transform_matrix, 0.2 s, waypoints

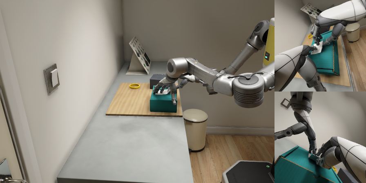R 657 30 963, 68 1 -73, 73 -11 67, 10, tips 17 44 134, 26 69 136, 6 71 134, -11 66 130. L 672 125 934, -2 7 -100, -50 86 6, 104, tips 6 32 123, 29 -145 115, 6 -159 116, -17 -145 114. Base. Camera 696 1271 1449, 11 -92 -38, -99 -11 -3
right matrix: 0.076 0.731 0.679 0.657 0.994 -0.109 0.005 0.030 0.078 0.674 -0.734 0.963; gripper: 0.010; thumb: 0.017 0.044 0.134; index: 0.026 0.069 0.136; middle: 0.006 0.071 0.134; ring: -0.011 0.066 0.130
left matrix: -0.865 -0.502 -0.017 0.672 -0.502 0.862 0.065 0.125 -0.018 0.065 -0.998 0.934; gripper: 0.104; thumb: 0.006 0.032 0.123; index: 0.029 -0.145 0.115; middle: 0.006 -0.159 0.116; ring: -0.017 -0.145 0.114
base: 0.000 0.000 0.000

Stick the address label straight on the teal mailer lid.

right matrix: 0.088 0.823 0.562 0.654 0.993 -0.118 0.017 0.030 0.081 0.556 -0.827 0.963; thumb: 0.017 0.043 0.134; index: 0.026 0.070 0.136; middle: 0.006 0.071 0.135; ring: -0.011 0.070 0.131
left matrix: -0.866 -0.498 -0.044 0.671 -0.500 0.860 0.100 0.126 -0.012 0.109 -0.994 0.929; index: 0.028 -0.142 0.118; middle: 0.005 -0.153 0.123; ring: -0.016 -0.142 0.118
